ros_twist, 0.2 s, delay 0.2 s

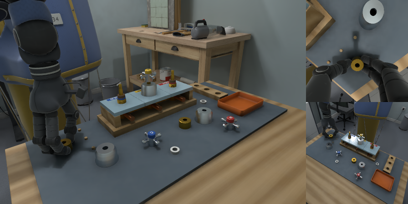R 510 -344 851, 0 0 -100, 38 -92 0, 24, tips 0 -25 176, 15 20 178, -15 22 178. Camera 941 -592 1165, -48 76 -43, 85 52 -3

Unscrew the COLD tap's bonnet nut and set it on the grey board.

twist: {linear: {x: 0.002, y: 0.000, z: -0.003}, angular: {x: 0.00, y: 0.00, z: 0.00}}
gripper: {position: 0.029}
thumb: {thumb_x: 0.000, thumb_y: -0.027, thumb_z: 0.004}
index: {index_x: 0.000, index_y: 0.020, index_z: 0.003}
middle: {middle_x: 0.000, middle_y: 0.026, middle_z: 0.003}
